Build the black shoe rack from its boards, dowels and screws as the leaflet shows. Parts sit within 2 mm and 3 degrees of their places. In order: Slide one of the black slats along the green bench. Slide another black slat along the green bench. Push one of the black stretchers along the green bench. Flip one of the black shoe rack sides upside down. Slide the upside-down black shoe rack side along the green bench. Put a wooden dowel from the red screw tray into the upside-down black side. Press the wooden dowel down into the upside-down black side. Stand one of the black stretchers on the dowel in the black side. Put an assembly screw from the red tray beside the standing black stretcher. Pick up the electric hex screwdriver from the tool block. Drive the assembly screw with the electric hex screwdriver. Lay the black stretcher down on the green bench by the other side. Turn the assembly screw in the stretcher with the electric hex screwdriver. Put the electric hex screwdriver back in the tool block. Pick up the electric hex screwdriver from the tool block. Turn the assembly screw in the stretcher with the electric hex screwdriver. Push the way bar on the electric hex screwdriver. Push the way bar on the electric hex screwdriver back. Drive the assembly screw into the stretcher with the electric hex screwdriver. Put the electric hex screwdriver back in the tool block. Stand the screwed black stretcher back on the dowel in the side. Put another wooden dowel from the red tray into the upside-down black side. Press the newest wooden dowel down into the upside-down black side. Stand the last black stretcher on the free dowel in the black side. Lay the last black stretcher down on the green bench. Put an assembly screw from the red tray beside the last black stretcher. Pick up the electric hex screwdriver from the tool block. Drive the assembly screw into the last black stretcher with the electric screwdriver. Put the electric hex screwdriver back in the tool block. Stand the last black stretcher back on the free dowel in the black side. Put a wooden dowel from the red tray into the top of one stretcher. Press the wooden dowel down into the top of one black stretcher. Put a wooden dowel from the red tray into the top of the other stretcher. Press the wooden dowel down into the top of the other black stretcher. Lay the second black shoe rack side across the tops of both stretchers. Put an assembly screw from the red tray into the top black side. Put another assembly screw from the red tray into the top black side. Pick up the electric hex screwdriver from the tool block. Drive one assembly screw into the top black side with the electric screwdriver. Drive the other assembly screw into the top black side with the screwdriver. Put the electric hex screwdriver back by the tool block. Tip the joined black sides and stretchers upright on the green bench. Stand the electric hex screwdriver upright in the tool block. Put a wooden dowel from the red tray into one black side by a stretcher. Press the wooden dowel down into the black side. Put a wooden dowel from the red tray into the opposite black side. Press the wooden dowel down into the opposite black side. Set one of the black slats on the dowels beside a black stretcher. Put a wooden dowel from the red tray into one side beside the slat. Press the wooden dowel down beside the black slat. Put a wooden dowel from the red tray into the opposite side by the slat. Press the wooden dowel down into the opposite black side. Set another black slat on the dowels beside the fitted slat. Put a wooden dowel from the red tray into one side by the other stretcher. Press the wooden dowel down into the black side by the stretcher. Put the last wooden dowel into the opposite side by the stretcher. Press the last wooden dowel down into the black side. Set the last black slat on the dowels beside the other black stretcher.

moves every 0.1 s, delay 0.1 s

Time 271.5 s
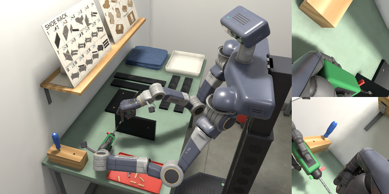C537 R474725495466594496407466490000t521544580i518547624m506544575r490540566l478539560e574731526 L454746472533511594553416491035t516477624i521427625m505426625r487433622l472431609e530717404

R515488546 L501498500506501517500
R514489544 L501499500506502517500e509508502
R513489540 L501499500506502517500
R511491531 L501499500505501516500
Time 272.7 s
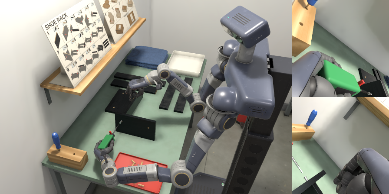C537 R483717525466594496407466490000t521544580i518548625m506544575r490540566l478539560e578734535 L454746472532511594593478471035t515477624i521427625m505426625r487433622l472431609e540727411

hold
hold
hold
Rt500500508i499509503m500500504r500500501
Rt498492529i499528505m499504522r500498513l500498505
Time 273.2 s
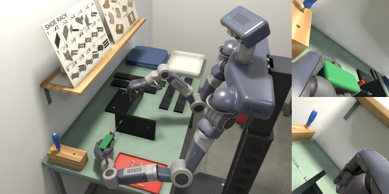C537 R483718525466594496407465490000t521544580i518548625m506544575r490540566l478539560e579734534 L454746472532511594594483470035t515477624i521427625m505426625r487433622l472431609e540727412

Rt496468542i501541503m498528543r499507537l500500526
Rt495451534i503547498m498551543r497544553l497525546
Rt497457516i504535495m499552527r498562542l493560538
Rt498472501m500537508r499553518l494562516
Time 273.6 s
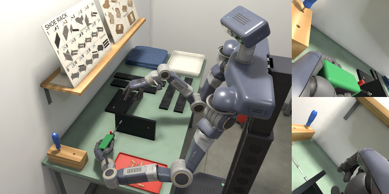C537 R483717525466594496407465490045t517517623i518586629m504568618r489548605l478539588e579734535 L454746472532511594594483470035t515477624i521427625m505426625r487433622l472431609e540727412

Rt499487498m500518501r500527501l498538498
Rm500508499r500513497l500513495
Rr500507498l501505498
R502500502t500507501i500496501m500497499r500499499l501500500
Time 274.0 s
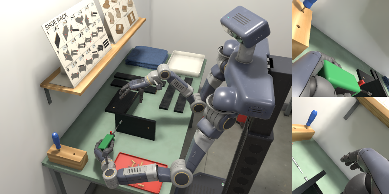C537 R483717525466594496407465490096t515489623i521605624m504606626r488603623l472600604e579734535 L454746472532511594594483470035t515477624i521427625m505426625r487433622l472431609e540727412

R503503510496501500500t500517501i500488501m500488500r500488500l500494503
R505508520492501500500t500516501i500488500m500488500r500488500
R508513531488501500500t500512500i501492499m500487500r500489500l500494503
R510517539485501500500t500513500i501492499m500488500r500488500l500493503
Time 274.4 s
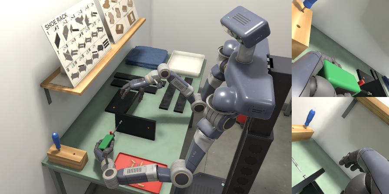C537 R484719529466594491407465493077t515503624i520593626m504596625r488596622l472597606e581735535 L454746472532510594594482470035t515477624i521427625m505426625r487433622l472431609e540727412

R511519543483501500500t500513500i500488500m500488500r500488500l500485503
R511519544482502499500t500508500i500487500m500488500r500488500l500489502 L501498500
R511520544482502499500t500504500i500493500m500493500r500495500l500489500 L501498500
R511521543482502500500t500502500i500495500m500495500r500495500l500498499
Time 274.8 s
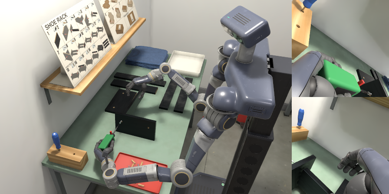C537 R488727546466589469406465503050t515516624i521581625m504582625r488582622l472583610e587737539 L454746472532511594594482470035t515477624i521427625m505426625r487433622l472431609e540727412

R511520543482502500500t500503500m500499500r500497500l500497500
R510520544483502500500t501520496i500489499m500495499r500497500l500499500
R510520543483501500500t500506499i500496500m500498500e487494511
R511520543482501500500t500496500i500501500
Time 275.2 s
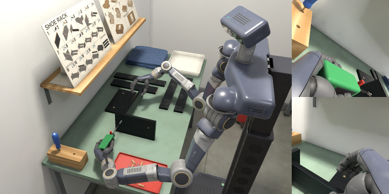C537 R492736564465577447406468515038t515522624i521574625m504577625r488577622l472579609e587736542 L454746472532511594594483470035t515477624i521427625m505426625r487433622l472431609e540727412

R511520542482502499500
R511521543483502499500
R511521543483502500500
R510521541483502500500
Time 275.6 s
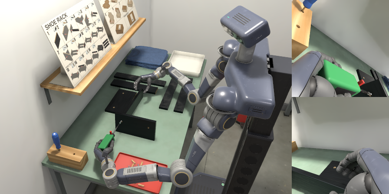C537 R496745582464560429407474525041t515519624i521575625m504575625r488576622l472578609e580732551 L454746472532511594594482470035t515477624i521427625m505426625r487433622l472431609e540727412

R509520537485502499500
R509516532487501499500
R507512522491501499500
R505507513495501499500
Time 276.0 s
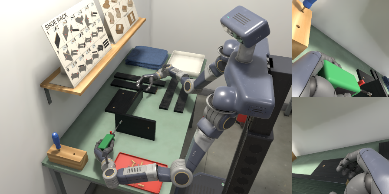C537 R499752599463542417407481533042t515519624i521575625m504575625r488576622l472578609e576724567 L454746472532511594594482470035t515477624i521427625m505426625r487433622l472431609e540727412

R503503506498500500500
R501501501499500500500
hold
R501499499
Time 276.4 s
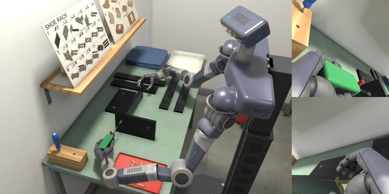C537 R500754602462537415407483534042t515519624i521575625m504575625r488576622l472578609e576720573 L454746472532511594594483470035t515477624i521427625m505426625r487433622l472431609e540727412

R501499499
R499501494
R496502489
R493504483
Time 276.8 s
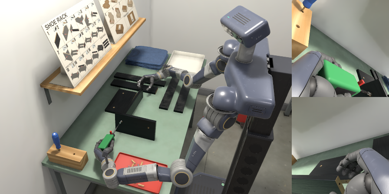C537 R500755601462537415407484534042t515519624i521575625m504575625r488576622l472578609e576721572 L454746472532511594594482470035t515477624i521427625m505426625r487433622l472431609e540727412

R492506478501500500500
R492506478
R493505481
R495503486
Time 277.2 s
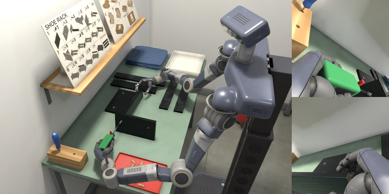C537 R496757593463538415407483534042t515519624i521575625m504575625r488576622l472578609e576725564 L454746472532511594594482470035t515477624i521427625m505426625r487433622l472431609e540727412

R497502491
hold
hold
hold
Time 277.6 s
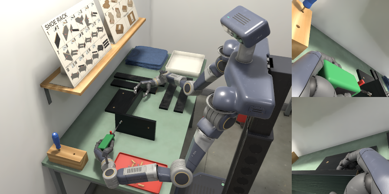C537 R494759589462538415407483534042t515519624i521575625m504575625r488576622l472578609e576726561 L454746472532511594594482470035t515477624i521427625m505426625r487433622l472431609e540727412

R501499499
Rt500503500i500496500m500496500r500496500l500496500
Rt500504500m500495500r500495500
Ri500496500m500495500r500495500l500495500
Rt500503500i500496500m500495500r500495500l500495500
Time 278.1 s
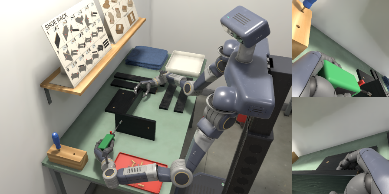C537 R494759589462538415407483534037t515521624i521573625m504572625r488573622l472575609e576727561 L454746472532511594594482470035t515477624i521427625m505426625r487433622l472431609e540727412

Rt500503500i500496500m500495500r500495500l500495500
Ri500496500m500495500r500495500l500495500
Rt500503500i500496500m500495500r500495500l500495500
Rt500503500i500496500m500495500r500495500l500494500
